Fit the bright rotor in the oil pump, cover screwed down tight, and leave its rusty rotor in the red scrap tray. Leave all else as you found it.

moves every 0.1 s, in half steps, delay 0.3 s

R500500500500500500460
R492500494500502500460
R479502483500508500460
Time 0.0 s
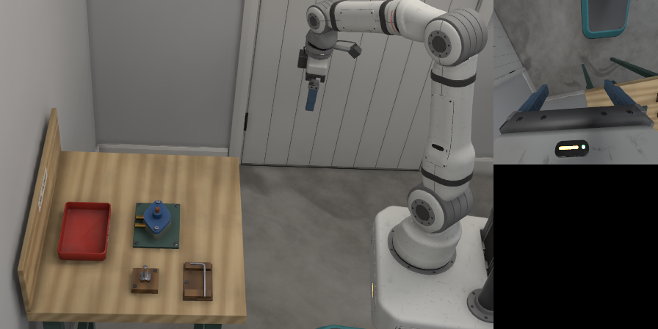C545 R562804625500600500492500400110e615708559

R460506466500516500460
R441510449500526500460
R427512436500536500460
R422514431500542500460
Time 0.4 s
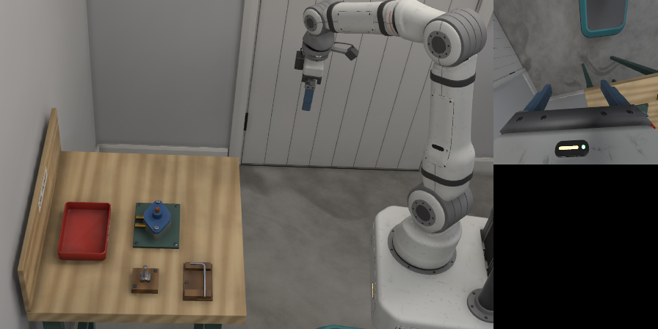C545 R559805622500600500488500401092e615708558

R420514431500548500460
R418514431500554500460
R418514429500558502464
R418514429500560502500
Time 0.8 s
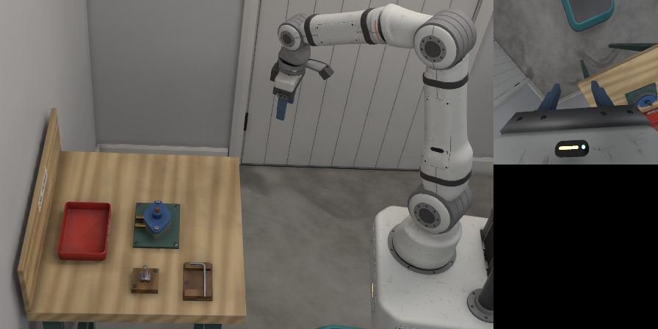C545 R544807609500600501461501408056e610709557

R420514429500562502500
R420516429498562502500
R420514429498564500500
R418514431500564500500
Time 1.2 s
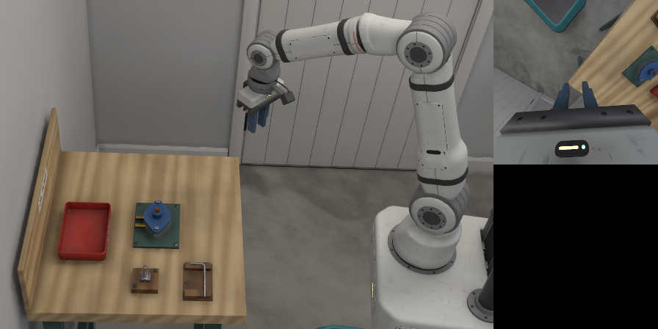C545 R524811592500600501423501437015e599712555

R418514431500564502500
R420514429500562502500
R420514429500560502500
R418514431500556502500
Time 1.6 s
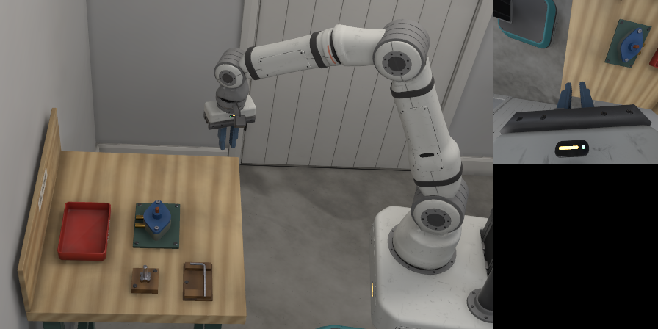C545 R509813579501600501404501472015e590715553

R420514431500552502500
R420516431500548500500
R424520434500540500500
R429528440500534502500
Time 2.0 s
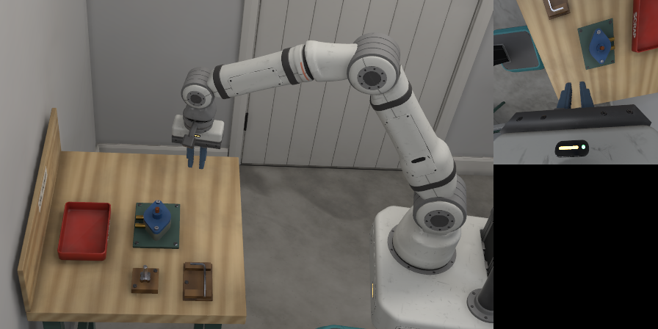C545 R491816565500600501401500515015e577722549

R447532453498524502500
R464534466
R479528481500502502500
R490522491
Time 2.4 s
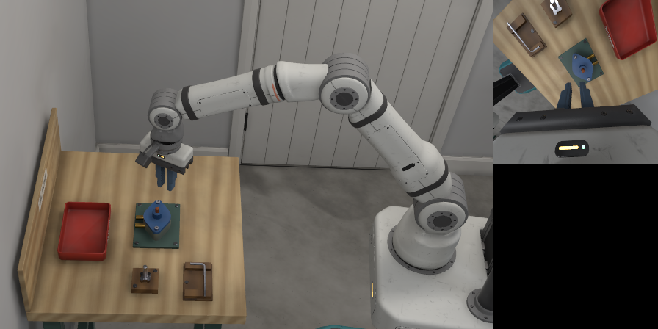C545 R475821551501600501409500542015e564731544

R498512498
R500504502
hold
hold
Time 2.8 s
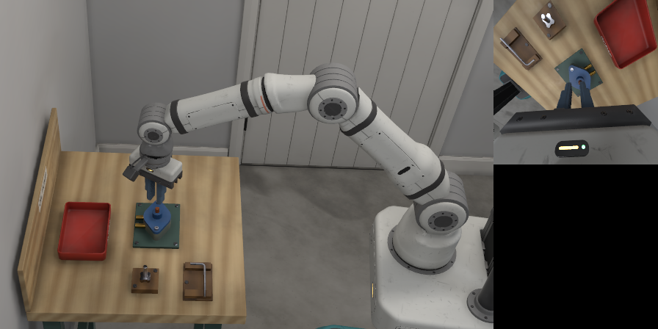C545 R471827547500600500410500544015e558736542

hold
R500500500
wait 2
R500500500
R502510496
R502524492
R505546486
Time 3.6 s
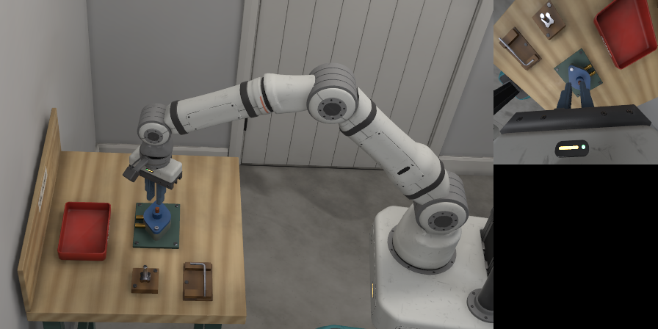C545 R471827548500600500410500544015e558737542

R505562482500502500500
R505568484
R503562490
R502544498
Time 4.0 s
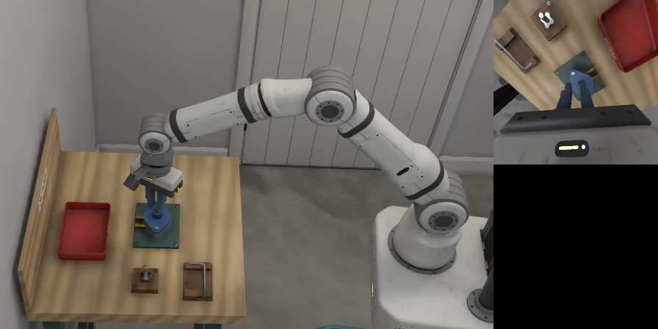C545 R472834546500600500410500544015e557738542

R502530500
R502518500
R500514500
hold
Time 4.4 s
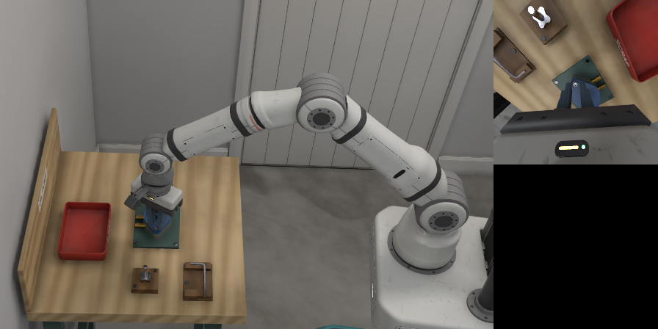C545 R472846544500600500411500545015e553742541

R500502500
R500498500500500500485
hold
hold
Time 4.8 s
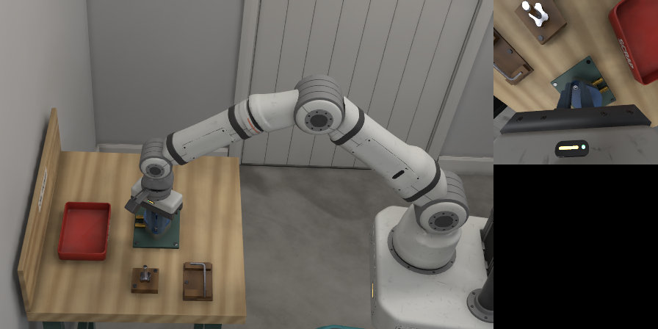C545 R472848544500600500411500545015e552743541

hold
R500500500
hold
hold
hold
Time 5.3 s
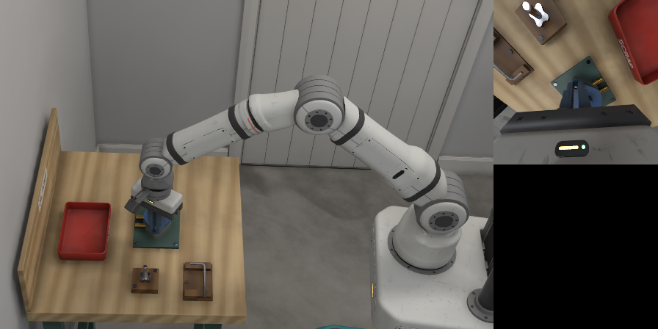C545 R472848544500600500411500545008e552743541

R500500500500456500500
R500500500500414500500
R500500500500396500500
R500500500500396500500
R500500500500396498500
R500500500500394498500
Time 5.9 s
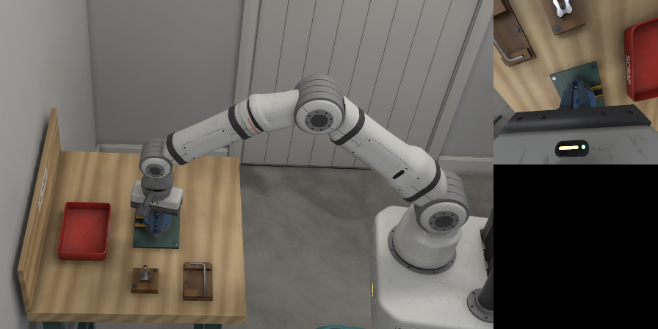C545 R472848544500600500400500507008e552743541

R500500500498394500500
R500500500498396500500
R500500500500396500500
R500500500500394500500
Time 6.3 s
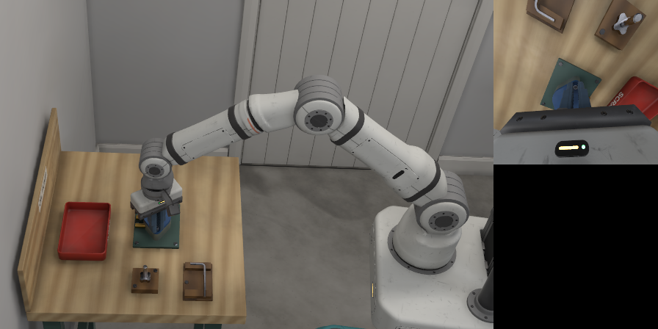C545 R472848544500600500424500435008e552743541

R500500500500394500500
R500500500500394500500
R500500500500396500500
R500500500500396500500
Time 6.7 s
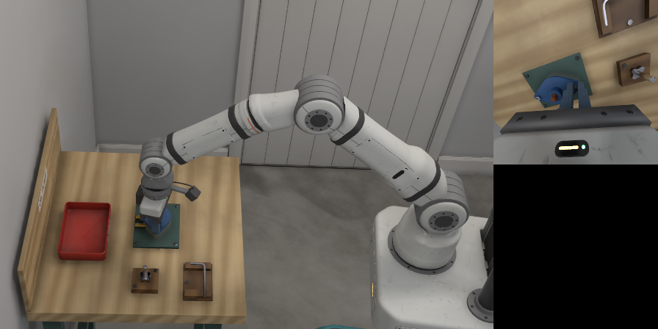C545 R472848544500600500491500400008e552743541

R500500500500394500500
R500500500500394500500
R500500500500396500500
R500500500500396500500
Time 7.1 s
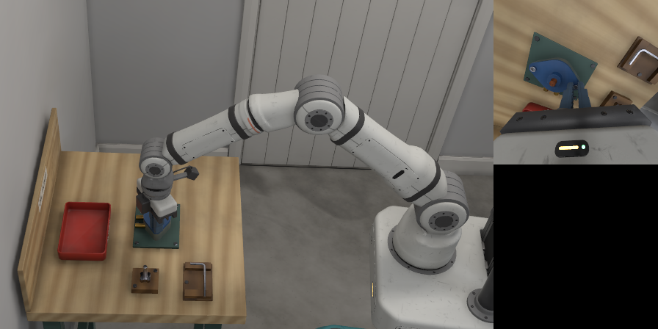C545 R472848544500600500563500422008e552743541

R500500500500394500500
R500500500500394500500
R500500500500394500500
R500500500500396498500
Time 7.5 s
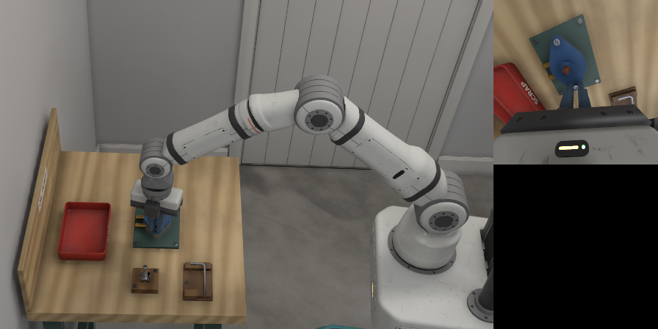C545 R472848544500600500599500489008e552743541

R500500500500396498500
R500500500498398500500
R500500500498418500500
R500500500500444500500
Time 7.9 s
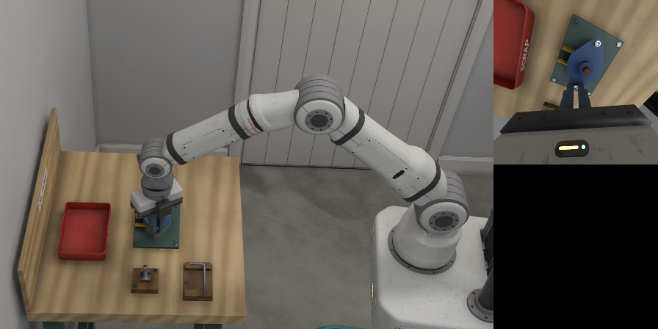C545 R472848544500600500579500561008e552743541

R500500500500464500500
R500500500500478500510
R500500500500490500507
hold
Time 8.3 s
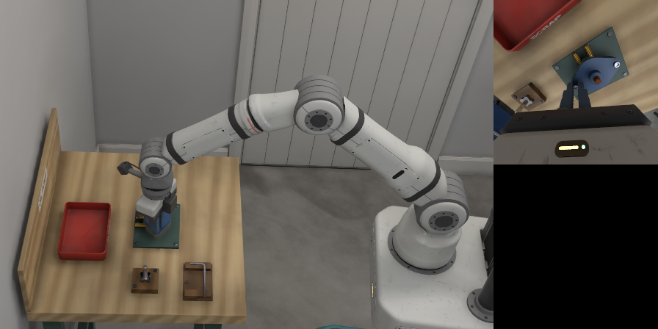C545 R472848544500600500537500593008e552743541

hold
R500500500500508500500
R500500500500546500500
R500498500500586500500
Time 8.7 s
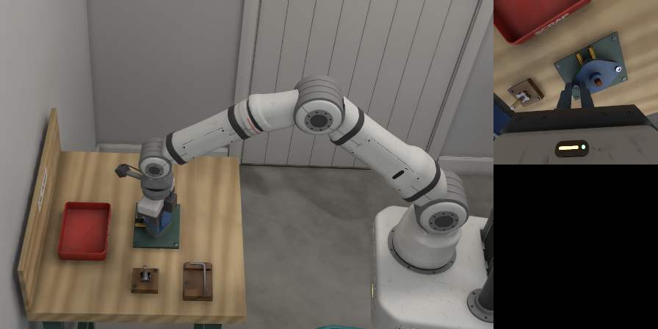C545 R472848544500600500530500595015e552743541

R502498500500604500500
R502498500500608500500
R500500500502610500500
R500500500502610500500
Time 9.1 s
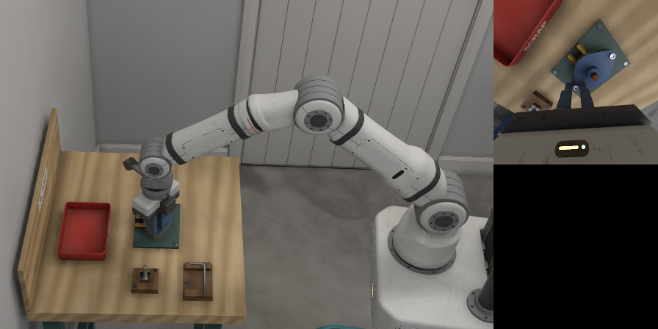C545 R472848544500600500566500575015e552743541

R500500500500610500500
R500500500500610500500
R500500500500610500500
R500500500502608500500
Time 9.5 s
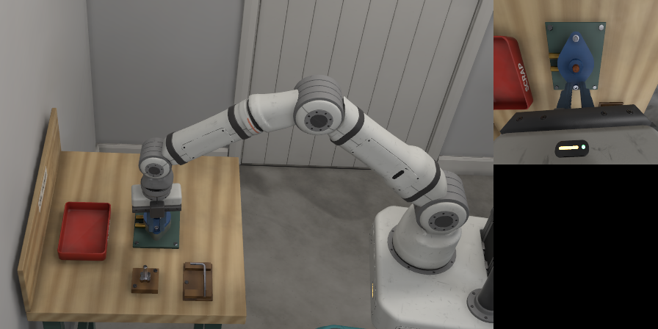C545 R472848544500600500600500504015e552743541

R502498500502608500500
R500498500500610500500
R500500500500610500500
R500500500500610500500
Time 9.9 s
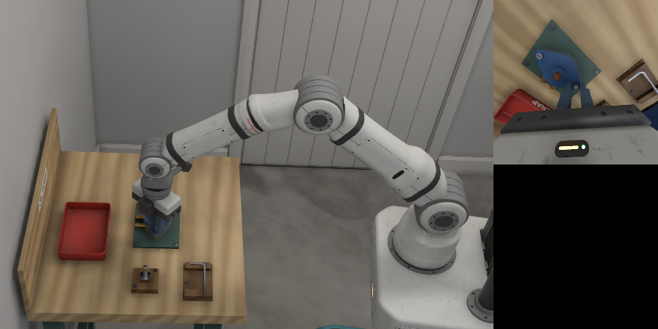C545 R472848544500600500565500424015e552743541

R500500500500610500500
R500498500500610500500
R502500500500608500500
R502500500502608500500
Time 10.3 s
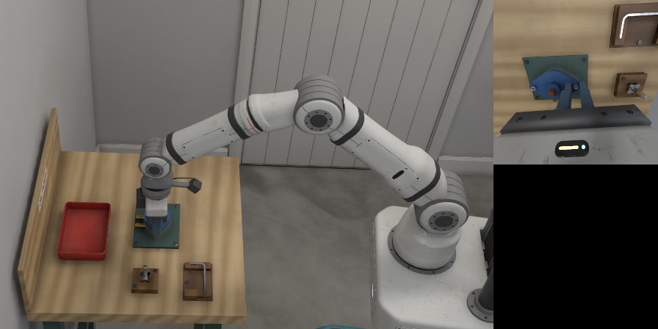C545 R472848544500600500500500400015e552743541

R500500500502610500500
R500498500500610500500
R500500500500610500500
R500500500500610502500
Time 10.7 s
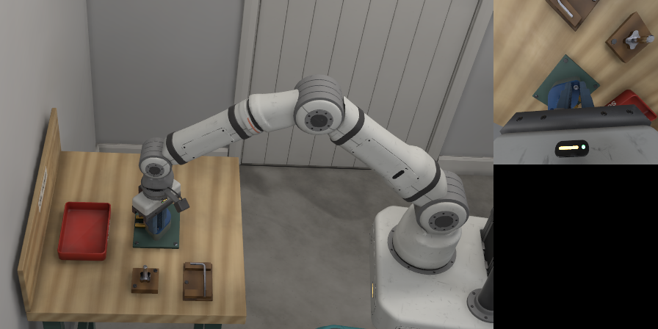C545 R472848544500600500428500430015e552743541

R500500500500608502500
R500498500500608500500
R500498500500610500500
R500500500500602500500
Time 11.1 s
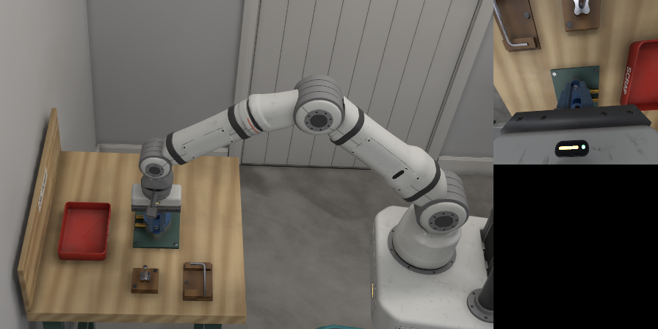C545 R472848544500600500400500504015e552743541

R502500500500564500500
R502500500500524500500
hold
R500498500500500500485
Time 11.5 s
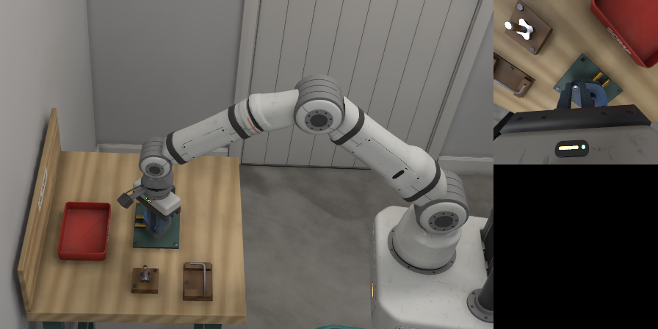C545 R472848544500600500431500573015e552743541

hold
R500500500
hold
hold
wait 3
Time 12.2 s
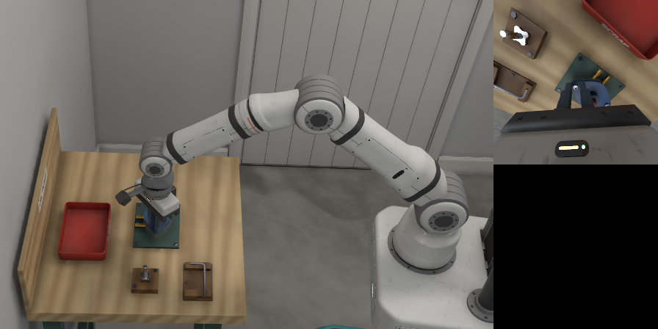C545 R472848544500600500433500574015e552743541

hold
hold
R500498500500458500500
R500498500500414500500
R500498500500396500500
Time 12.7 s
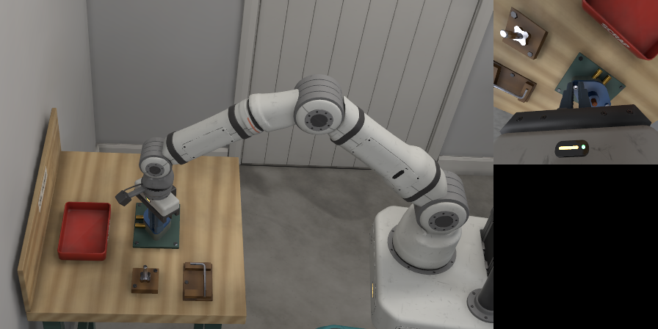C545 R472848544500600500433500574008e552743541

R500498500500396500500
R500498500500396500500
R500498500500396500500
R500498500500396500500
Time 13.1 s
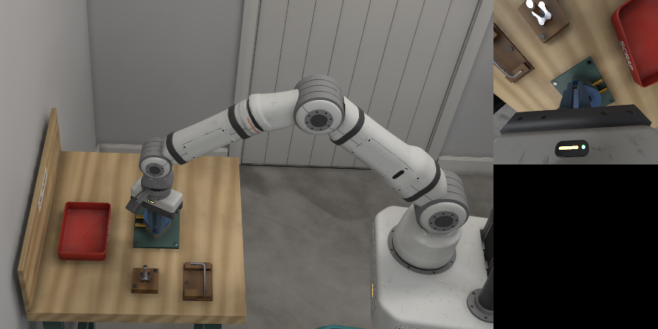C545 R472848544500600500406500533008e552743541

R500498500500396500500
R500498500500394500500
R500498500500394500500
R500498500500396500500
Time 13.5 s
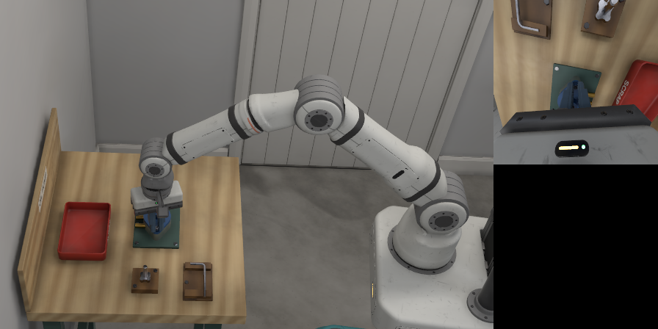C545 R472848544500600500409500458008e552743541

R500498500500396500500
R500498500500396500500
R500498500500396500500
R500498500500396500500
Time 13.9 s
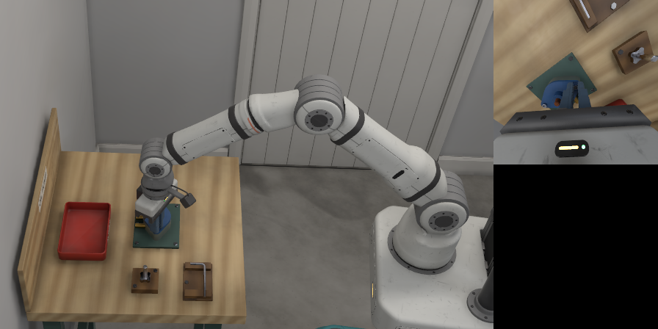C545 R472848544500600500464500407008e552743541

R500498500498394498500
R500498500500394498500
R500498500500396500500
R500498500500396502500
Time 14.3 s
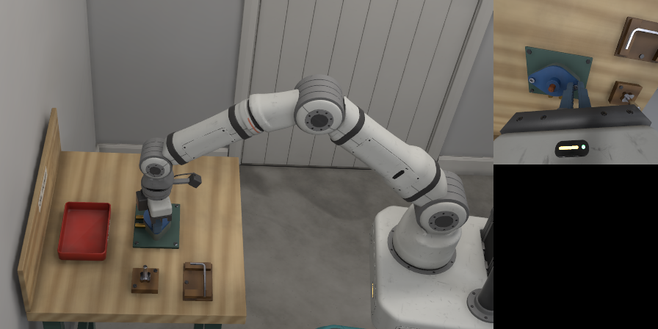C545 R472848544500600500539500408008e552743541

R500498500498396500500
R500498500500396500500
R500498500500396500500
R500498500500394500500
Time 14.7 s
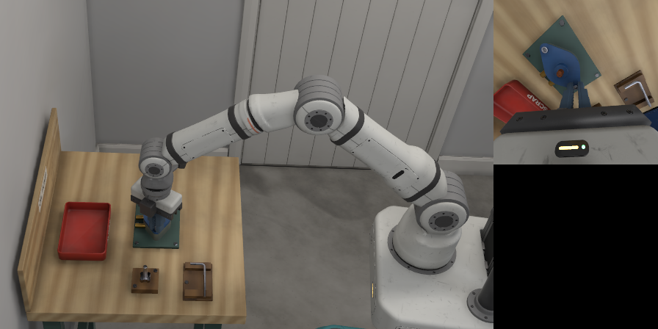C545 R472848544500600500592500461008e552743541

R500498500498394500500
R500498500498396500500
R500498500500400500500
R500498500500418502500
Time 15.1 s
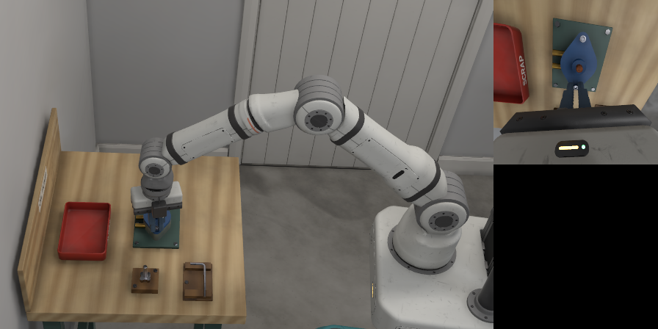C545 R472848544500600500593500537008e552743541

R500498500500442500500
R500498500500464500500
R500498500500480500510
R500498500500492500507
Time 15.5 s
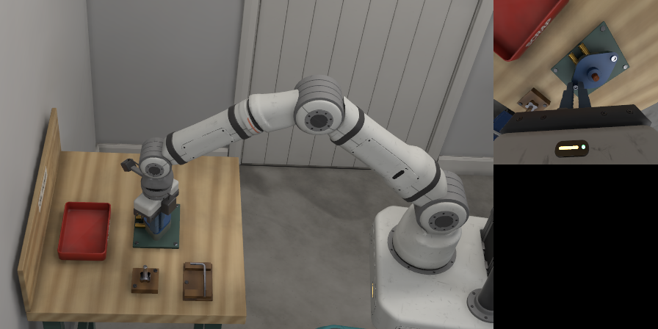C545 R472848544500600500547500588008e552743541

hold
hold
R500502500500506500500
R500500500500544500500
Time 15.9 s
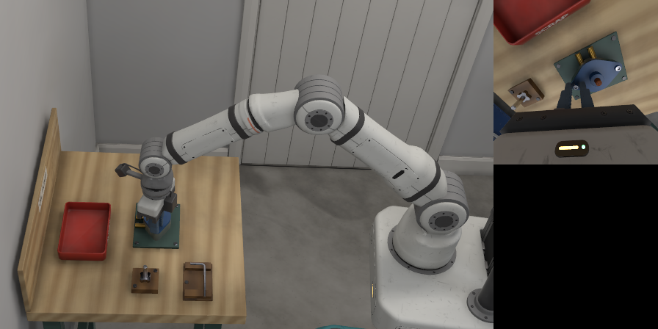C545 R472848544500600500530500595019e552743541

R500500500500586500500
R502500500500606502500
R502500500500608502500
R500498500500610500500
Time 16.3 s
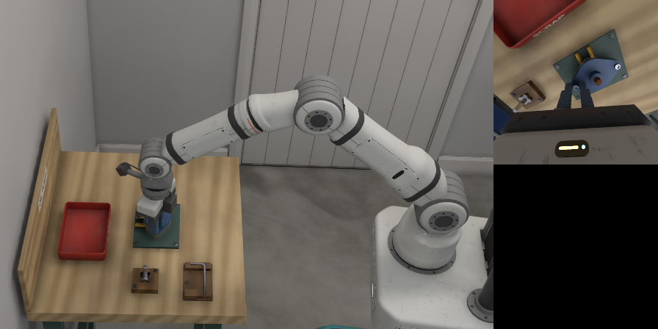C545 R472848544500600500542500591015e552743541

R500498500500610498500
R500500500500610500500
R500500500502608500500
R502500500500608500500
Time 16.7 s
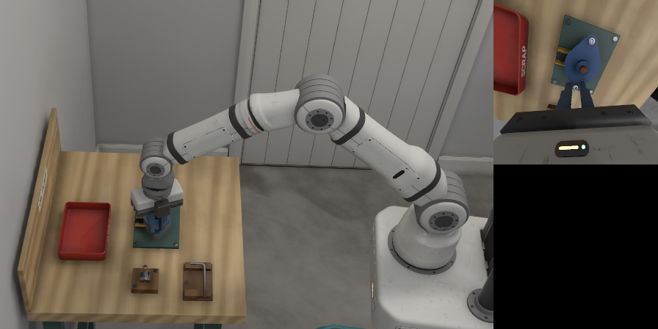C545 R472848544500600500594500534015e553743541

R500500500500610500500
R500498500500610500500
R500498500500610500500
R500500500500610500500
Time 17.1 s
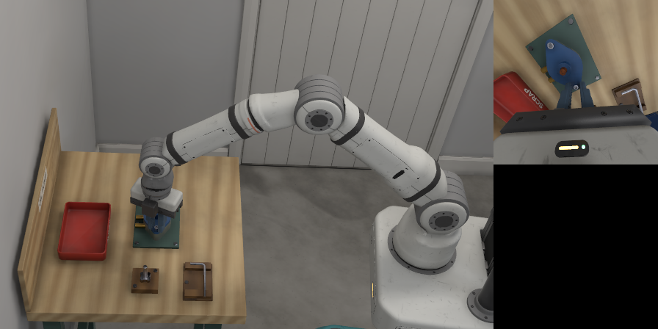C545 R472848544500600500585500447015e552743541

R502500500500610500500
R502500500500608500500
R500500500500608500500
R500500500500610500500
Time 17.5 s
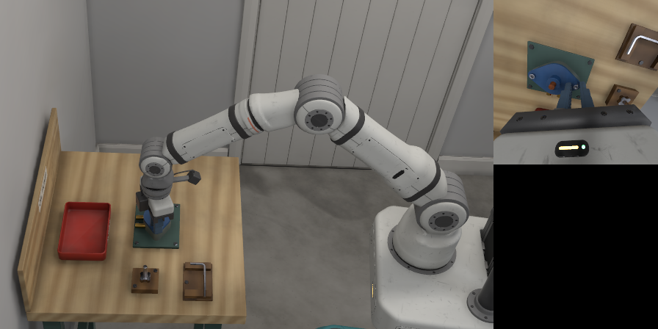C545 R472848544500600500530500405015e552743541

R500500500500610500500
R500498500500610500500
R500498500500610500500
R500500500500610500500
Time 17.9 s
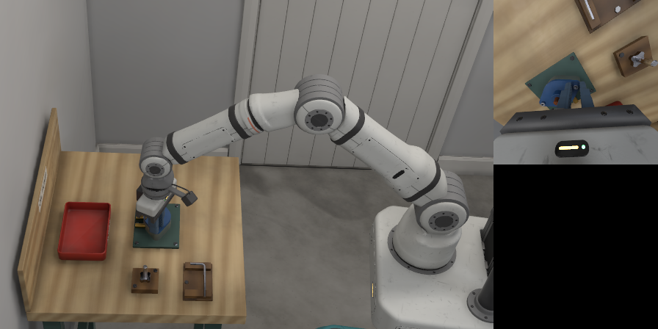C545 R472848544500600500452500412015e552743541

R500500500500608500500
R500500500500608500500
R502498500500610500500
R502498500500610500500
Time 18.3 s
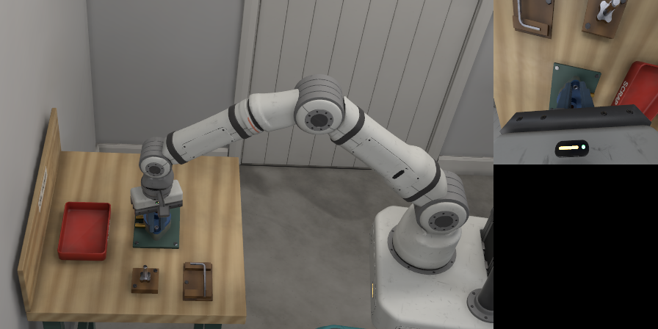C545 R472848544500600500403500474015e552743541

R500500500502602500500
R500500500502564500500
R500500500500524500500
hold
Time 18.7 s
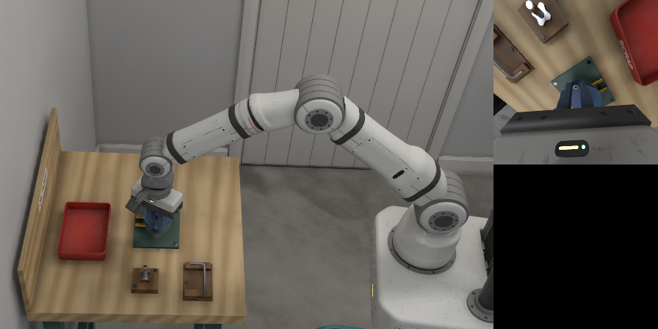C545 R472848544500600500414500552015e553743541

R500500500500500500485
hold
hold
hold
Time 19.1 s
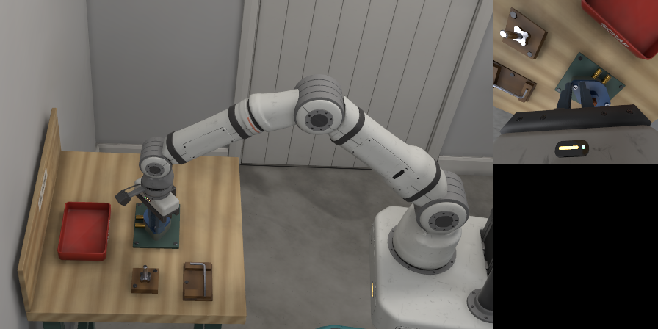C545 R472848544500600500433500574015e552743541

hold
hold
R500498500500458500500
R500498500500414500500
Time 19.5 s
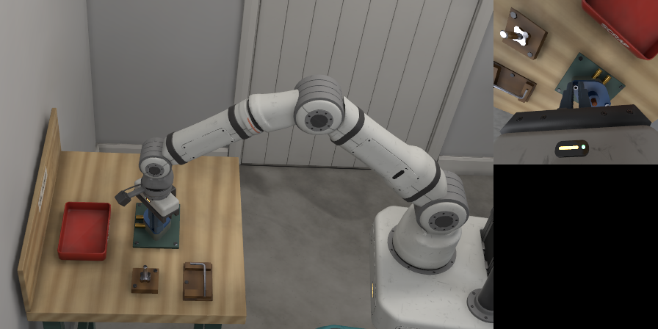C545 R472848544500600500433500574008e552743541

R500498500500396500500
R500498500498396500500
R500498500498396500500
R500498500500396500500
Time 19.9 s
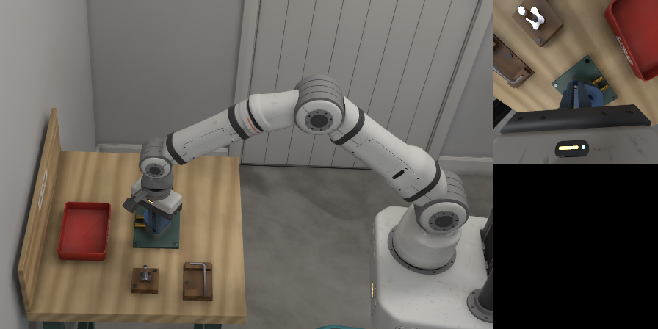C545 R472848544500600500409500542008e552743541

R500498500500396500500
R500498500500394500500
R500498500500394500500
R500498500500396500500
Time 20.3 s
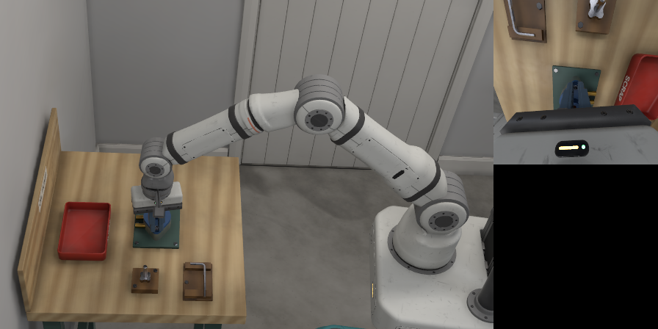C545 R472848544500600500409500458008e552743541

R500498500500396500500
R500498500500396500500
R500498500500396500500
R500498500500394500500
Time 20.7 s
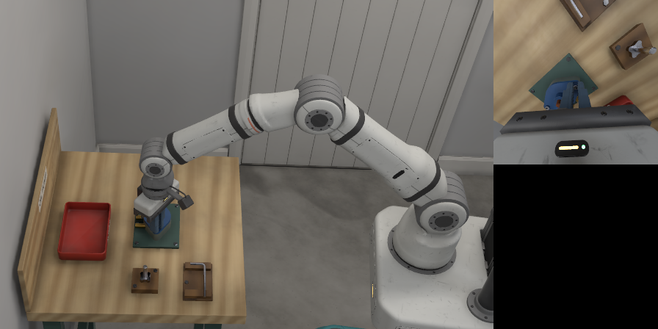C545 R472848544500600500464500407008e552743541

R500498500500394500500
R500498500500396500500
R500498500500396500500
R500498500500396500500
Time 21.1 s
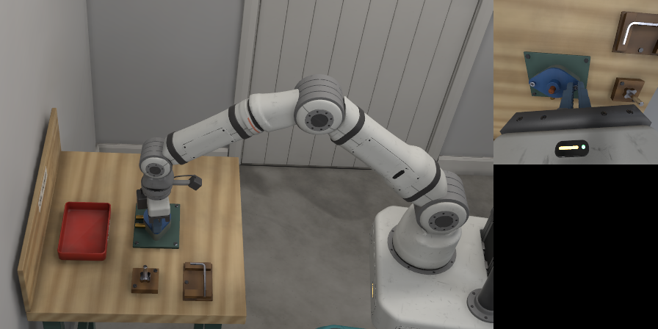C545 R472848544500600500531500405008e553743541

R500498500500396500500
R500498500500394500500
R500498500500394500500
R500498500500396498500
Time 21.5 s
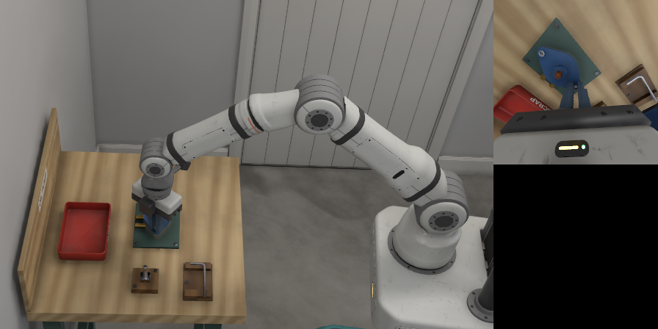C545 R472848544500600500592500461008e553743541

R500498500500396498500
R500498500498396500500
R500498500498396500500
R500498500500400500500
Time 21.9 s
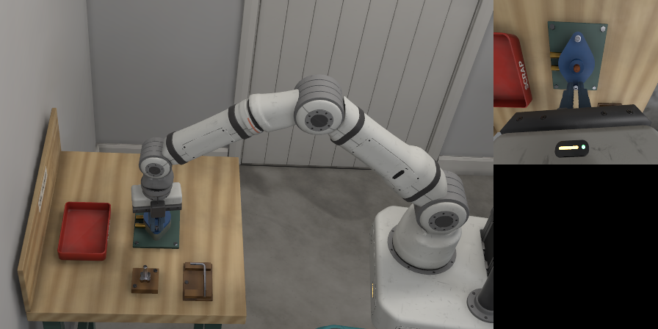C545 R472848544500600500596499527008e552743541

R500498500500418500500
R500498500500442500500
R500498500500464500500
R500498500500480500510
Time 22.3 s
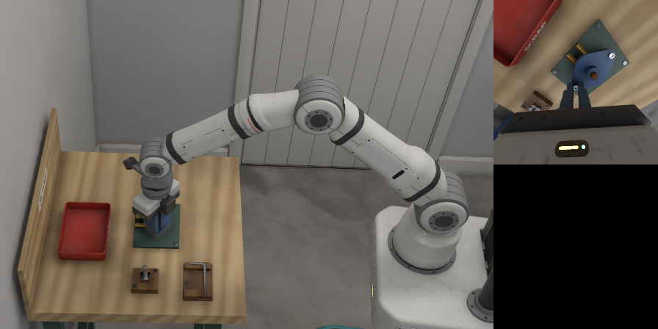C545 R472848544500600500553500585008e552743541

R500498500500490500507
hold
hold
R502500500500508500500
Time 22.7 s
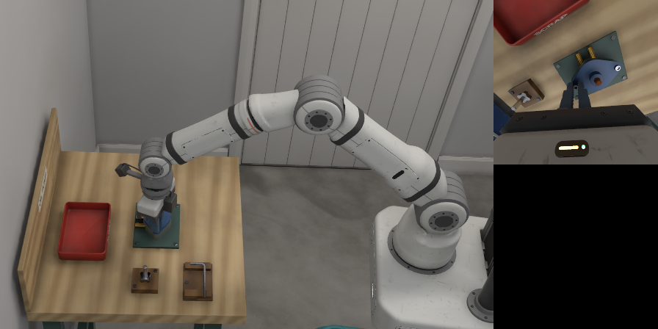C545 R472848544500600500531500595008e552743541

R502500500500546500500
R500500500500586502500
R500500500500604502500
R502500500500608500500
